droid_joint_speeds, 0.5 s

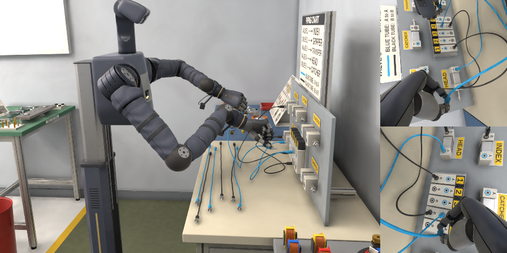R joints 39 14 -54 102 -8 -76 -7, 613 -53 143, 59 -51 -63, 67 74 2, 0, tips 3 33 123, 19 48 125, 7 45 63, -10 43 56, -22 42 51. L joints 75 74 -92 133 16 -55 18, 521 289 205, 60 48 -64, -64 77 -2, 0, tips 11 -37 124, 17 -58 127, 7 -45 63, -10 -43 56, -22 -42 51. Torso joints 771. Base. Camera 473 -1475 604, -12 96 -26, 99 11 -3

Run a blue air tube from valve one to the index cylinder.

[0.28, -0.04, -0.12, -0.26, 0.65, 0.54, -0.50, 1.00, 0.010, 0.002, 0.000, 0.000, 0.003, 0.001, 0.000, 0.000, 0.000, 0.000, 0.000, 0.000, 0.000, 0.000, 0.000, 0.46, -0.28, -0.17, -0.48, 0.95, 0.67, -1.02, 1.00, 0.002, -0.001, 0.001, 0.000, 0.000, 0.000, 0.000, 0.000, 0.000, 0.000, 0.000, 0.000, 0.000, 0.000, 0.000, 0.000, 0.000, 0.000, 0.000]
